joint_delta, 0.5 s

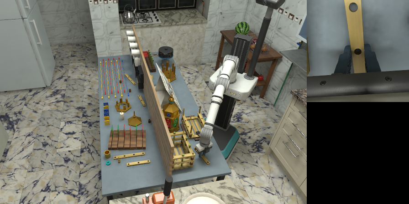R joints -12 80 43 0 58 -52, 775 153 14, -1 0 -100, -89 45 1, 21. Torso joints 600. Base. Camera 1823 480 1369, -62 -45 -64, -58 81 0

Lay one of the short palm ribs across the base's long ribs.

R509358680499460326490 B500500500
